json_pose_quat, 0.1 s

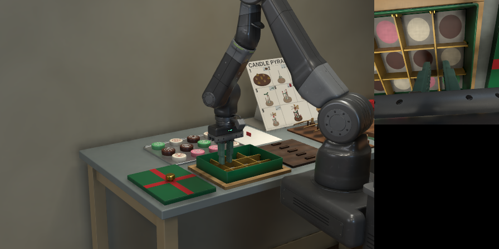R 454 142 51, 0 -1 -100, -13 99 -1, 20. Base. Camera -1036 982 685, 87 -41 -29, -43 -90 -1
{"arm": {"position": [0.454, 0.142, 0.051], "rotation": [0.001, 0.066, -0.998, 0.003], "gripper": 0.020}, "base": [0.000, 0.000, 0.000]}

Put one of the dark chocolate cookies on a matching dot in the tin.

{"arm": {"position": [0.463, 0.139, 0.076], "rotation": [0.002, 0.053, -0.999, -0.001], "gripper": 0.060}}
